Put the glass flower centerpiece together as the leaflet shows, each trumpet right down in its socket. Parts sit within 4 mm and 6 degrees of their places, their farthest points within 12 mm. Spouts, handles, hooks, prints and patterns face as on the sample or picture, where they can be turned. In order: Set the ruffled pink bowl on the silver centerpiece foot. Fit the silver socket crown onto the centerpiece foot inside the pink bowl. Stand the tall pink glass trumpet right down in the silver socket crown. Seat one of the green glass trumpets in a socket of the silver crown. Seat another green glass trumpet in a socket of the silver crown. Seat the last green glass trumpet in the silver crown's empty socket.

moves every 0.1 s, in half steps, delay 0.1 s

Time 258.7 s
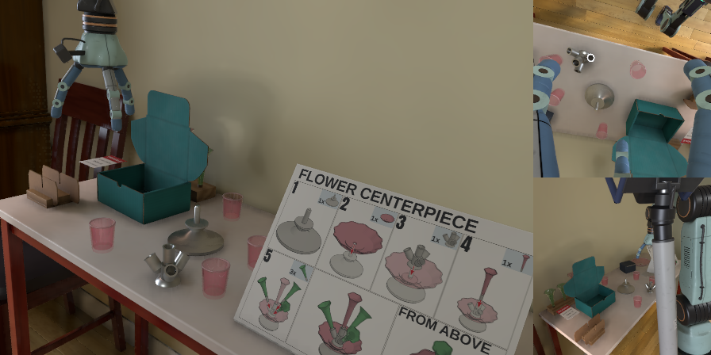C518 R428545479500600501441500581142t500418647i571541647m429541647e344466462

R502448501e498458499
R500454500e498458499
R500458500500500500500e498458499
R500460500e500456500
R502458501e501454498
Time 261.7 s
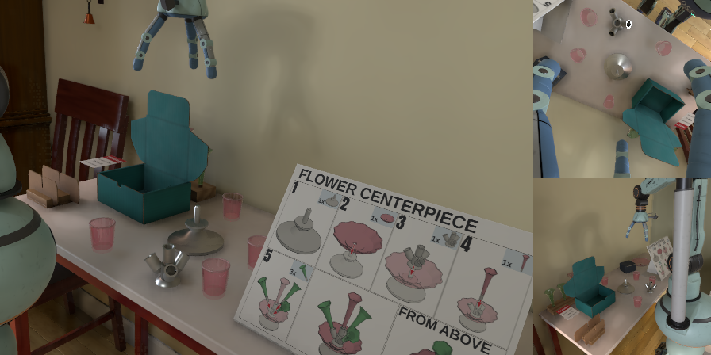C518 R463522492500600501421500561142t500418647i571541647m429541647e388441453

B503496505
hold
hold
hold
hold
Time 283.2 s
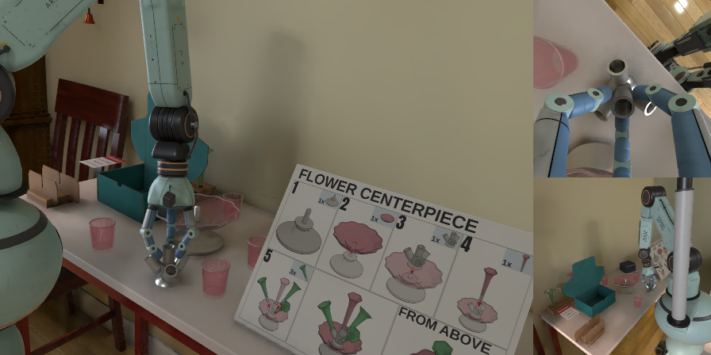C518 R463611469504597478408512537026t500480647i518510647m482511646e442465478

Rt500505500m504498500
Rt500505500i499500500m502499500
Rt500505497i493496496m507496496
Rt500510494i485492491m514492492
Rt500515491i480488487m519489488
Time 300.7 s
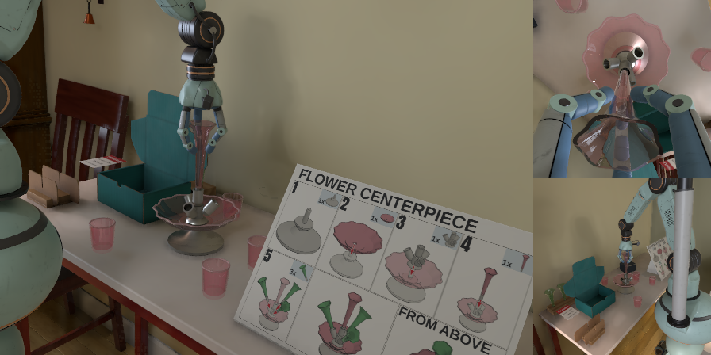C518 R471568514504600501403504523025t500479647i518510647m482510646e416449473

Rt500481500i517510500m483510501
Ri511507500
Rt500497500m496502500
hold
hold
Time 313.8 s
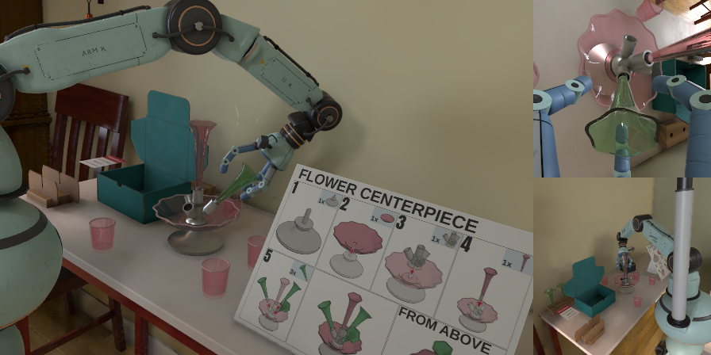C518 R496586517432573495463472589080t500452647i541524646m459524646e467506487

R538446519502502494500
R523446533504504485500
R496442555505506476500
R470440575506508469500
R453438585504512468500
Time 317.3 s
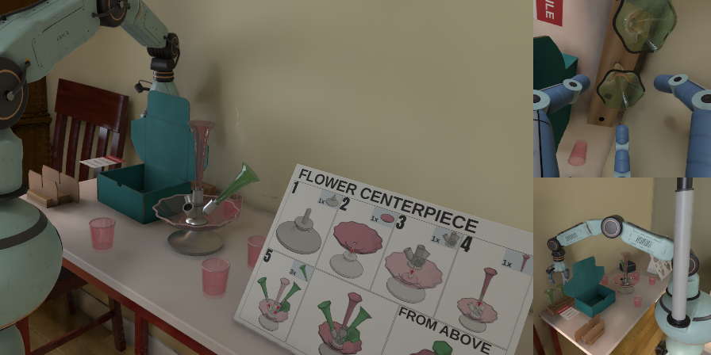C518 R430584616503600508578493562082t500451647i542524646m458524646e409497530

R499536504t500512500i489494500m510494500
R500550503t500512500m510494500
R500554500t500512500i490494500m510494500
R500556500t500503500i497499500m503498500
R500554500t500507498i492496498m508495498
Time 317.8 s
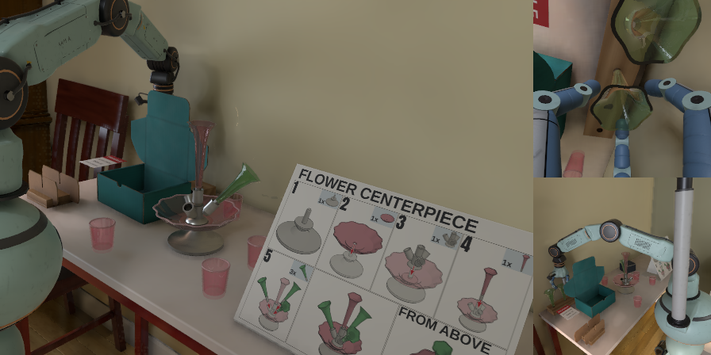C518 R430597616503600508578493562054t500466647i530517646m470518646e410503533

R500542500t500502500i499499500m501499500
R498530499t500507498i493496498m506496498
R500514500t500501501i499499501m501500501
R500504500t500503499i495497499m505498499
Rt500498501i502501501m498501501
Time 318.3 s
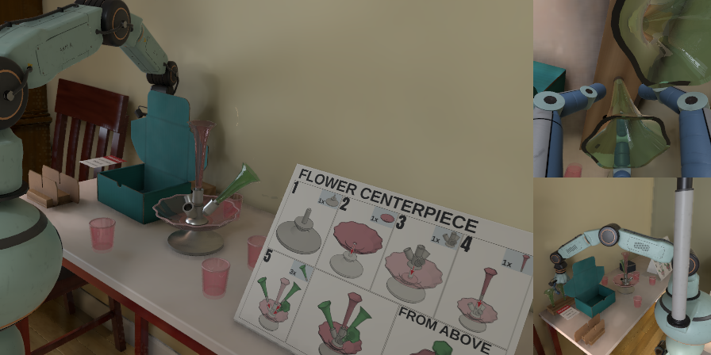C518 R430604617503600508578493562043t500470646i525515646m475515646e410507534

Ri501501501m499501501
Rt500503501i498499501m502499501
Rm503498501
Rt500505500i496498500m504498500
Rt500505500i496498500m504497500
Rt500505500i496498500m504497500
Rt500505500i496498500m504497500
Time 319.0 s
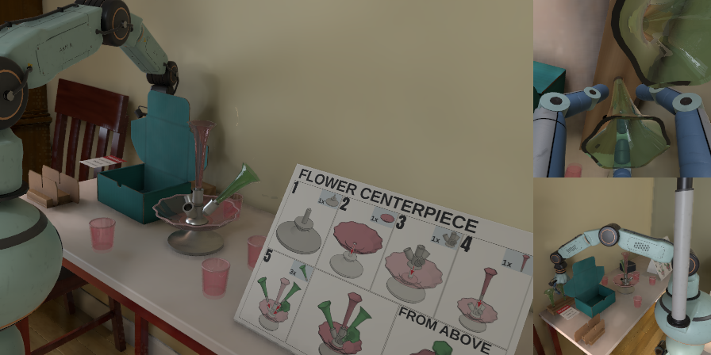C518 R430604617503600508578493562034t500476647i522513646m478513647e410507534

Rt500505500i496497500m504498500
Rt500505500i496497500m505498500
Rt500505500i496497500m504498500
Rt500505500i496498500m504497500
Rt500500499i499500500m502499500
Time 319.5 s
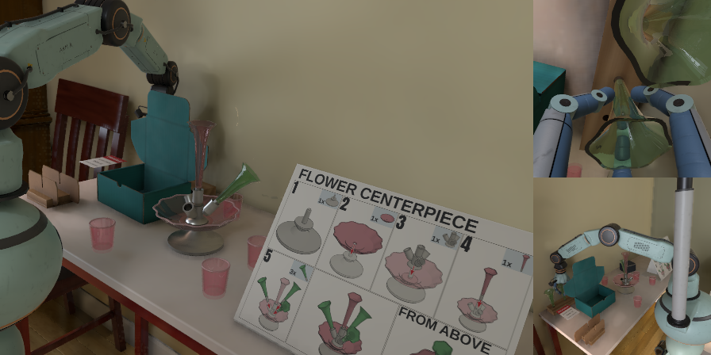C518 R430604617503600508578493562022t500482647i517510647m483510647e410507534

Rt500505498i494497497m506497497
Rt500509495i488493493m511494493
Rt500513494i485490491m515491491
R500500500
Ri486491492m514492493
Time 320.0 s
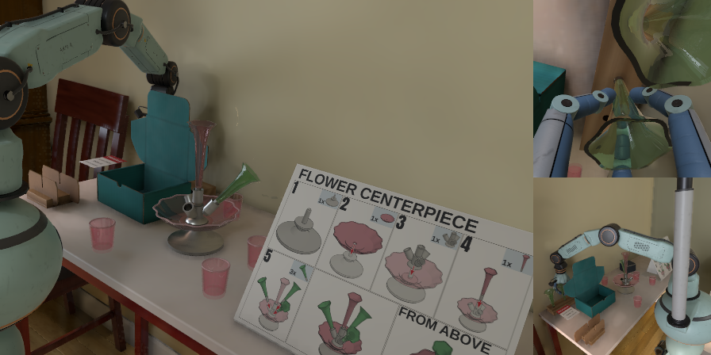C518 R430604617503600508578493562018t500484646i516509646m485508646e410507534

hold
Rm514493493
hold
R500496500
R500478500
R500458500
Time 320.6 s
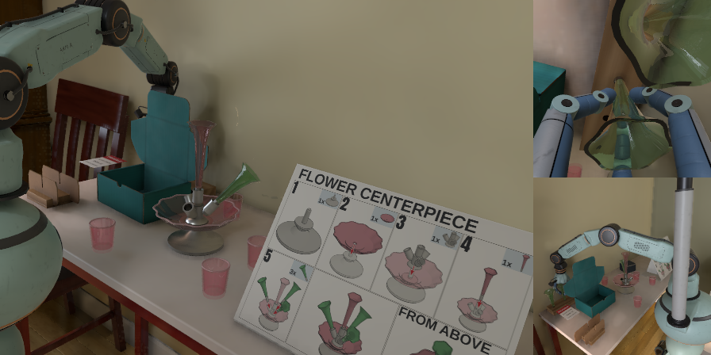C518 R430603616503600508578493562018t500484646i516509646m485509646e410506534

R500444500503500500500
R498434499506500502500
R494416498508498503500
R491402495509496505500
R482394491509496502500
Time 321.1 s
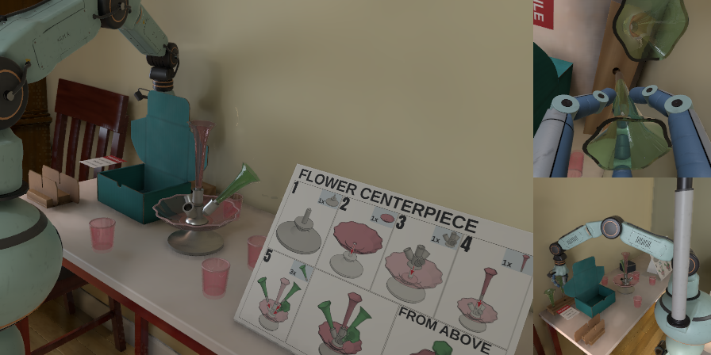C518 R429585616501599513577491563018t500484646i516509646m485509646e409491528

R474398488507496500500
R465398483
R460404477500498500500
R452410468500496497500
R446418456498496496500
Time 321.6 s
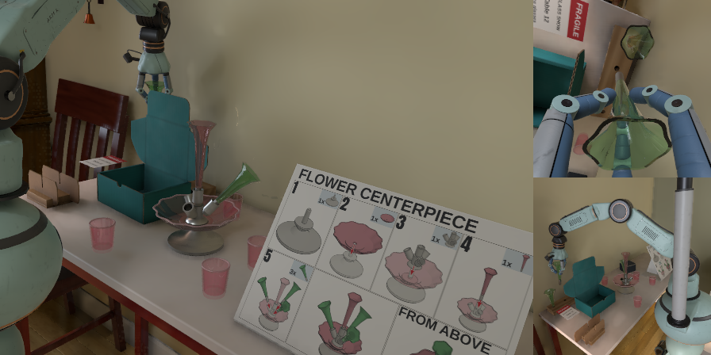C518 R420558612501598518575488565018t500484646i516509646m485509646e403473516

R448434440496498495500
R453450423492498494500
R472474408489498491500
R496496401487498490500
R517516402485498491500
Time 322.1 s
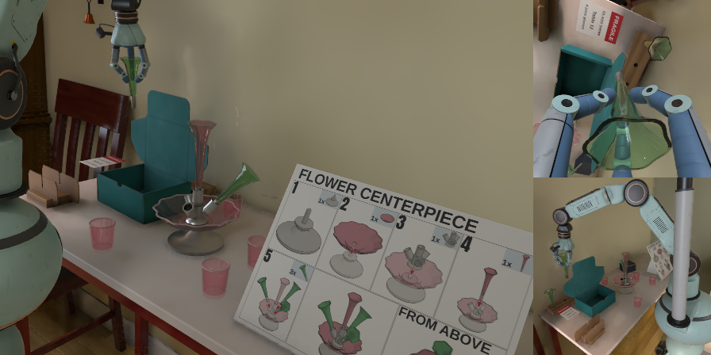C518 R409545591507599512573486567018t500484646i516509646m485509646e397457499

R536528407481498488500
R550536412478498486500
R557540420478500486500
R562544426477500485500
R566546430473500482500
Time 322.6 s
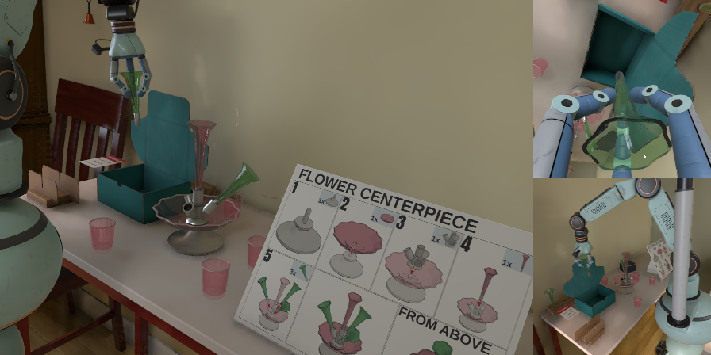C518 R421553567519598496570489570018t500484646i516509646m485509646e399453493

R568550434472500481500i486490492m513492493
R569554440470500480500
R571556441467500480500
R568558444467500480500
R563562448470502480500
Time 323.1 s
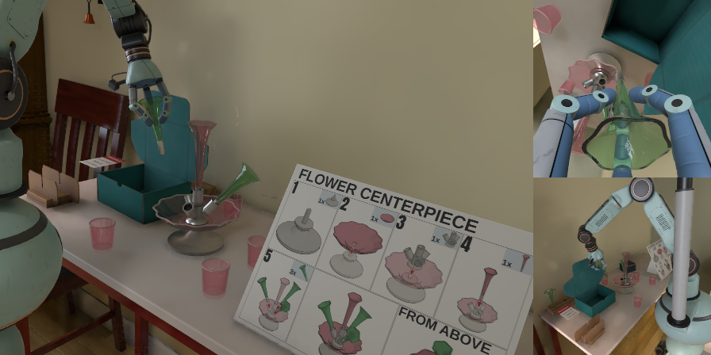C518 R440567549535589470569497572018t500484646i516509646m485509646e404460501

R555562451472502481500
R538552464481500488500
R522538474492500494500
R511520486497500498500
hold
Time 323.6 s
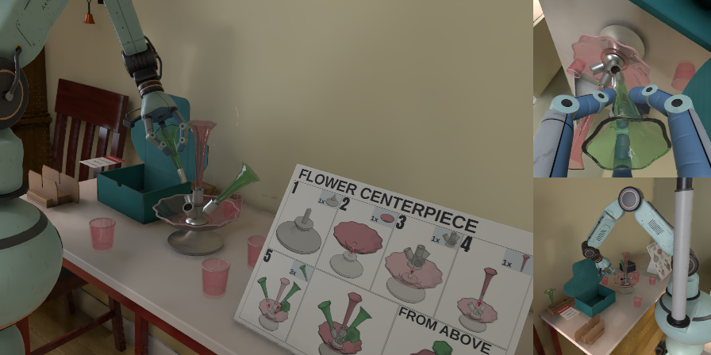C518 R451580538544578455570501572018t500484646i516509646m486509646e408467509

hold
R506510492498502499500
R514520485496506499500
R514522485496506499500
R513518487
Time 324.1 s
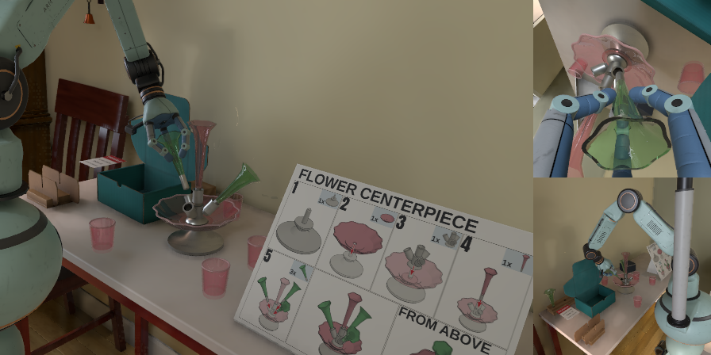C518 R453583536544577453571503570018t500484646i516509646m486509646e410470511

R510516487498502499500
R507516488
R510520487
R512522484
R508520486497500498500
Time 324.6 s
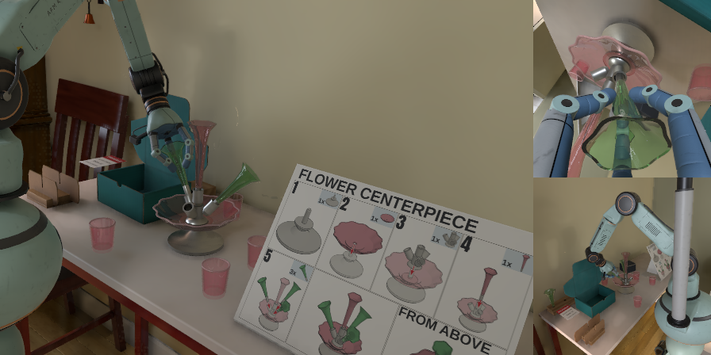C518 R456588532544576451572503569018t500484646i516509646m486509646e413472512

R505516491495500496500
R501510498
R500502500498500499500
R500500500
hold
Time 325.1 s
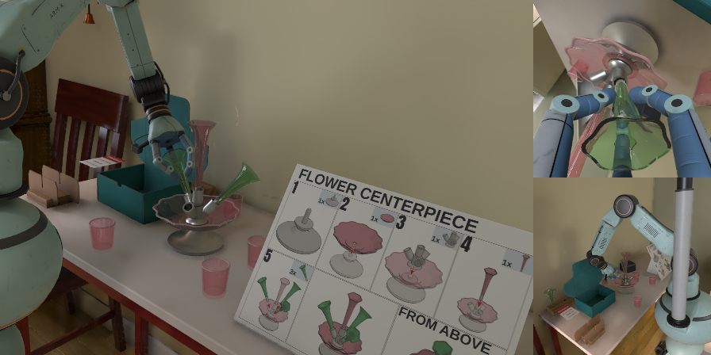C518 R457591531545574449572503569018t500484646i516508646m485508646e413474514

hold
hold
hold
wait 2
Rt500507497i491494496m508495496
Rt500501499i498499499m501499499
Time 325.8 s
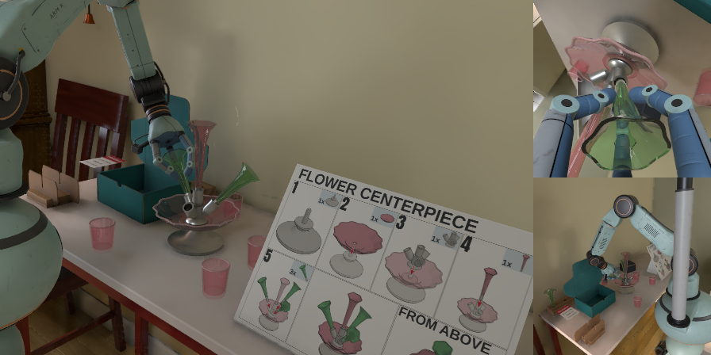C518 R457591531545574449572503569019t500483646i516509646m485509646e413474514

Rt500498500i501501500m499501500
Rt500496500i503502500m497502500
Rt500492500i507504500m494504500
Rt500478500i519511500m481511500
Rt500476500i521512500m478512500
Ri516509500m483510500
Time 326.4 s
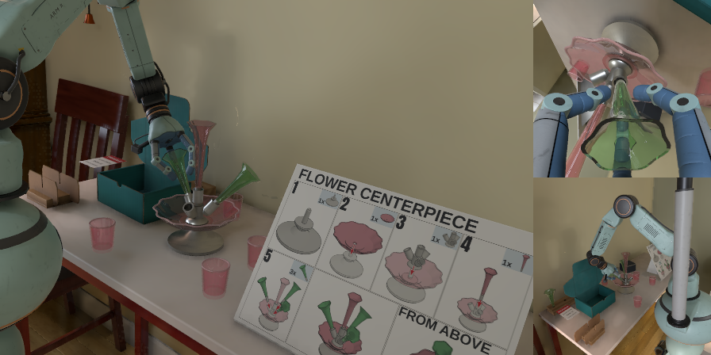C518 R457591531545574449572503569046t500468647i527515647m474515646e413474514

Ri508505500
Rm497502500
hold
hold
R490484513t500493500i506504500m494504500
R479466527
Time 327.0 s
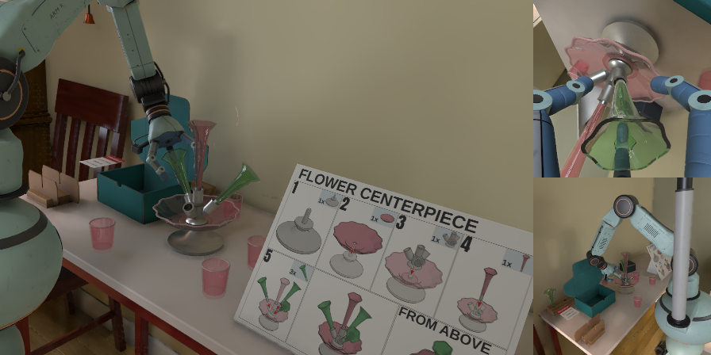C518 R457591531545574449572503569074t500455646i539522647m461522646e413474514

R473454535
R471450541m497501500
R467448546
R462450546500498497500
R448452551502498497500
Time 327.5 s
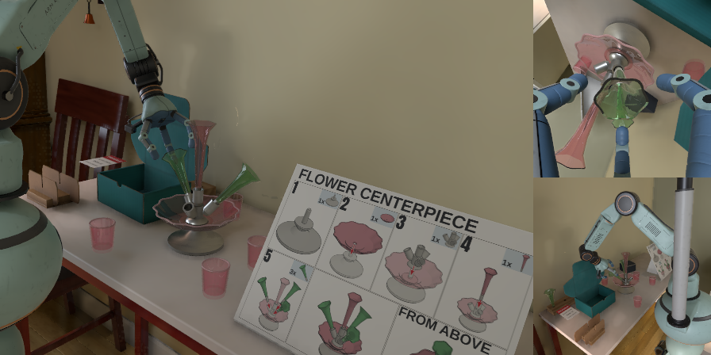C518 R449578542545574450572503569087t500448646i544526647m455526646e406470513

R434452560505498496500
R427456562508498496500
R425462561511498499500
R424462563513498500500
R425464561514498501500
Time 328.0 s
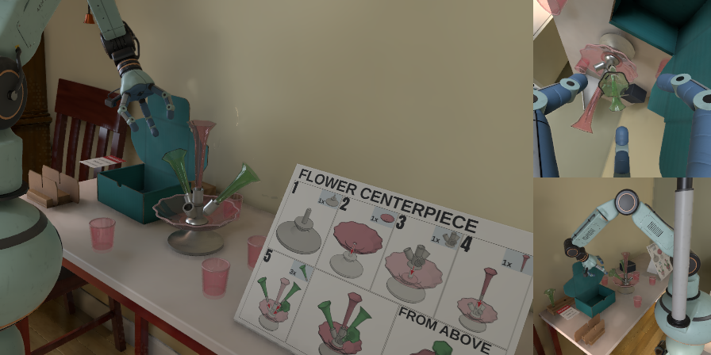C518 R430566558548576456571496571087t500448646i544526647m455526646e395469514

R424468563518496503500
R424470565520496503500
R429474572522496504500
R433480577524496505500
R443488584525496507500
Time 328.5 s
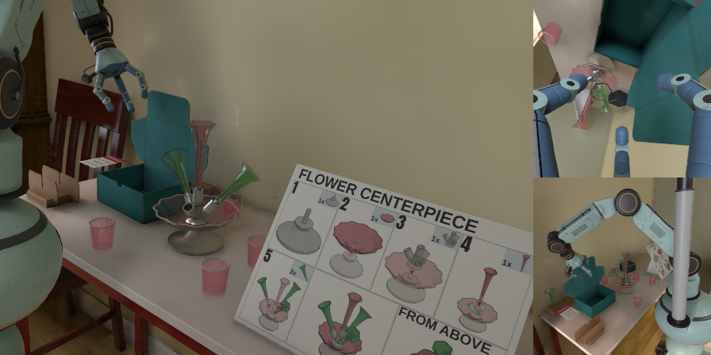C518 R410557577547584472568485571087t500448646i544526647m455526646e386470516

R454500589525494507500
R471512594527494508500
R488524597528494509500
R507534596530494510500
R522542590530494510500
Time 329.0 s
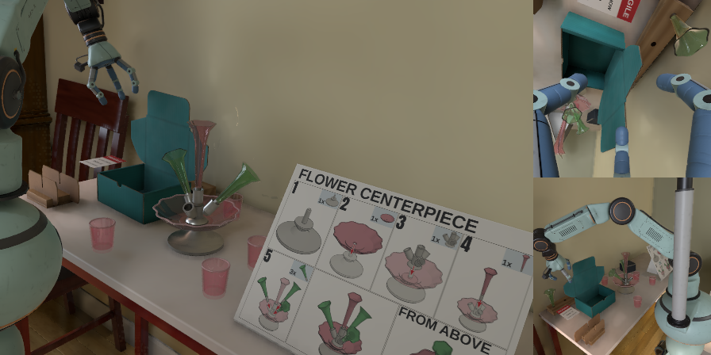C518 R401560603541591496567473569087t500448646i544526647m455526646e384480524

R535550585530494510500
R543556579530494510500
R548558569530494510500
R545556560525494510500
R532552537518496506500
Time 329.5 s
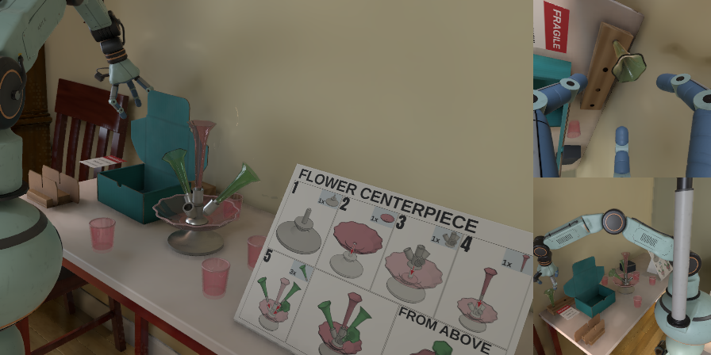C518 R410574625532592522567462564087t500448646i544526647m455526646e391490530

R516542515
R506524502504498501500
hold
hold
hold
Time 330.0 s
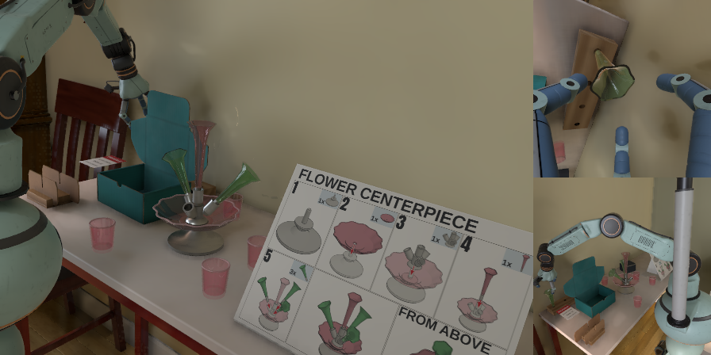C518 R413581629530591528567459562087t500448646i544526647m455526646e393492531

R503520502500502500500t500506500i495497500m505497500
R506542502t500512500i490494500m511494500
R506556502t500512500i490494500
R502562501t500512500i490494500m511494500
R500566500t500511500i490494500m510494500
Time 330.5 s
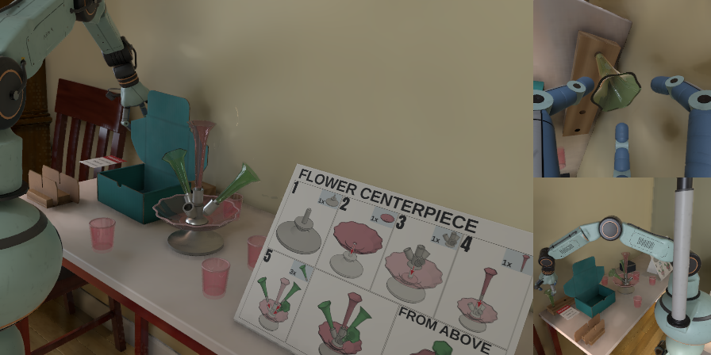C518 R414590629530591527567459562066t500459647i536521647m464521647e393498534

R498562499t500503499i496497499m504498499
R500550500t500504500i497498500m503498500
R500536500t500503499i497498499m503498499
R500520500t500508499i491495498m509495498
Rt500501500i498499500m502499500
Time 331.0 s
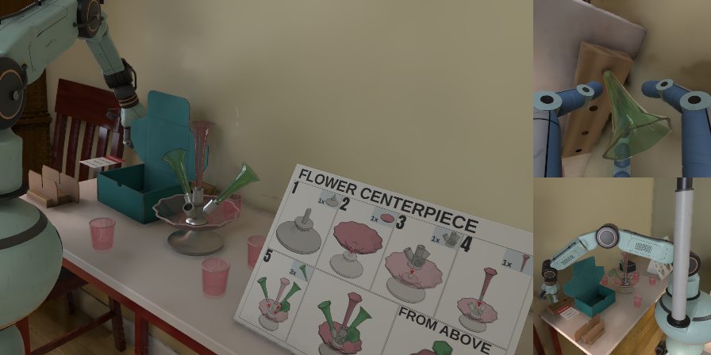C518 R414604629530591527567459562049t500468646i528516646m472516646e393505536

Rt500505499i493496498m506496498
Rt500498501i502502501m497502501
Rt500503501i498499501m502499501
Rt500502501i499499502
Rt500504500
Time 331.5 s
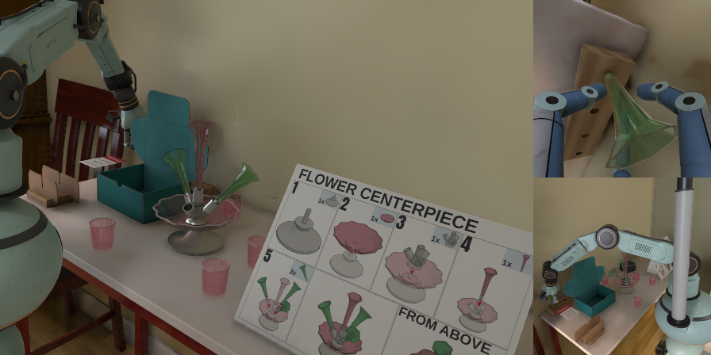C518 R414604629530591527567459562039t500473646i524514646m476514646e393505536

Rt500505500i496498500m504498500
Rt500505500i495497500m504498500
Rt500504500
Rt500505500i496498500m504498500
Rt500505500i495497500m504498500
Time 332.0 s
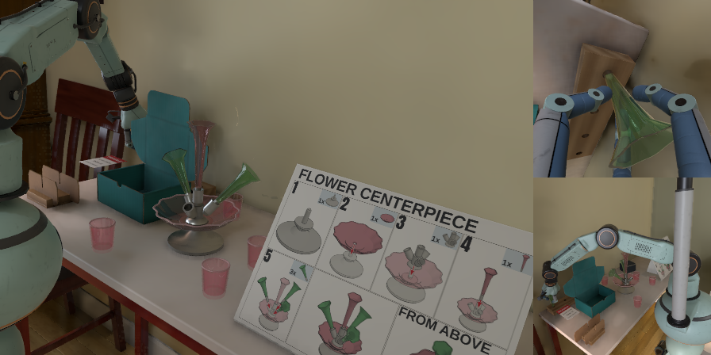C518 R414604629530591527567459562027t500479646i518510647m481511646e393505536

Ri495497500m504498500
Rt500499500i499499500m504498500
Rt500502499i497498498m501499499
Rt500507497i492495496m506496497
Rt500512495i486492493m511494494
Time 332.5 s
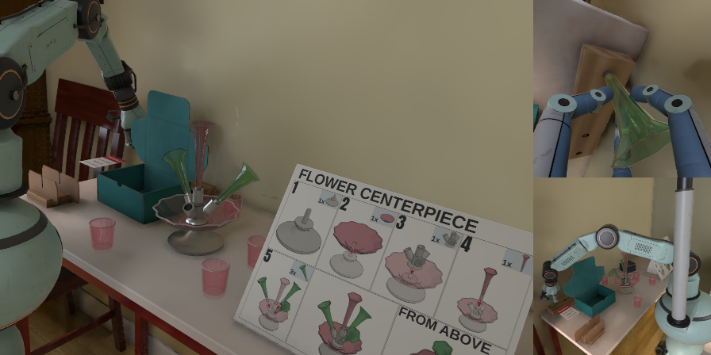C518 R414604629530591527567459562022t500481647i516509647m483509646e393505536

Ri486492493m512493494
Rt500508496i489493494m510495495
Rt500508497
hold
hold
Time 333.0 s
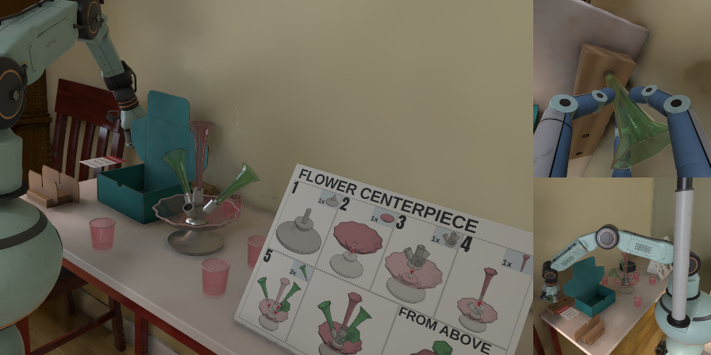C518 R414604629530591527567459562020t500482646i516509647m484509646e393505536

R500476500
R500452500500502500500
R498438499501508506500t500509496i488494494
R498434499503514510500t500510495i486493493m511494494
R498426493505524514500t500511495i485493493m513493494
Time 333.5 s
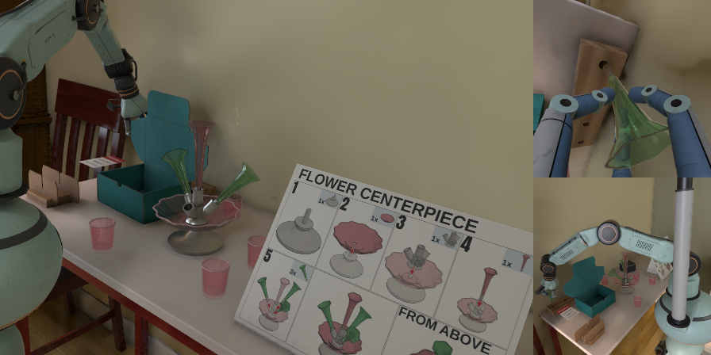C518 R413592629528592527572461557020t500483646i516509646m484509646e394498533

R495422484505532516500t500512494i485492492m513493493
R491420475504534518500
R489422471504534518500
R491426465507536518500
R492430461505536516500
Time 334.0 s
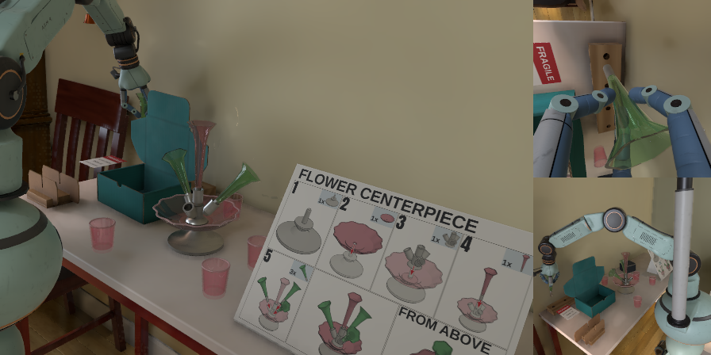C518 R411571622521595524592473529019t500483646i515509646m484508646e395483525

R493436457504534518500
R494438452504536518500
R496442446503536515500
R498448443503536515500
R502452438503538515500
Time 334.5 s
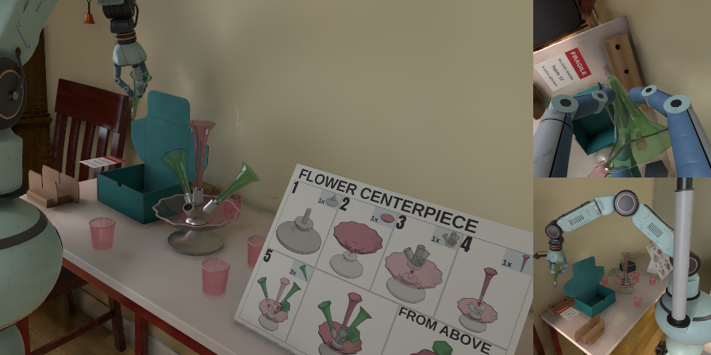C518 R409554608513596523599487495019t500483646i515509646m484508646e396467512

R505456438501536516500t500511495m514494493
R506460436501536516500
R510468435502536514500
R511472433502536514500
R514474430502538514500
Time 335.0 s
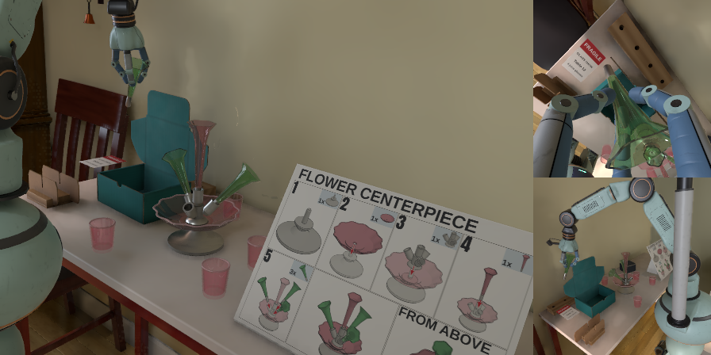C518 R411544591507597522592502461019t500483646i515509646m484509646e397455496

R518480431502538514500
R518484431502536514500
R520490432502536514500
R521492430501538516500
R522496431499536514500
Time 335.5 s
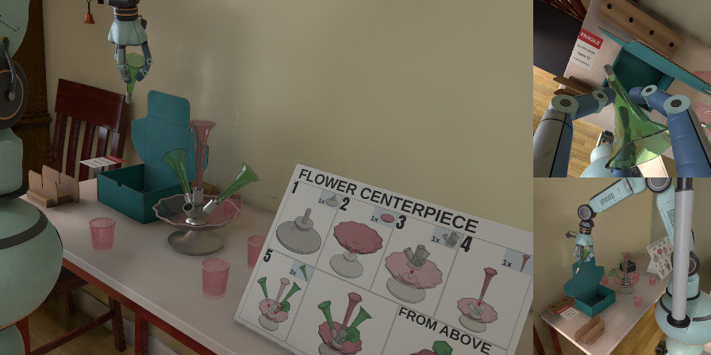C518 R416541571501597523572515432019t500483646i515509646m484509646e398447479

R524498430500536513500
R526502430500536513500
R526504430500538513500
R527508432500538513500
R528510431500536513500
